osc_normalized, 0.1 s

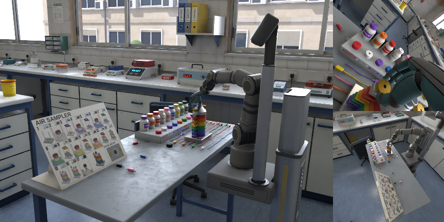R 390 -119 197, 0 0 -100, 98 -21 0, 25, tips 12 20 104, 18 58 105, 3 57 105. Base. Camera -365 1462 606, 50 -83 -24, -86 -52 1

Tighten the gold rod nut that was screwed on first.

[0.000, 0.000, 0.000, 0.000, 0.000, 0.000, 0.78, 0.000, -0.010, 0.000, 0.000, 0.013, 0.001, 0.000, -0.013, 0.000, 0.000, 0.000, 0.000]
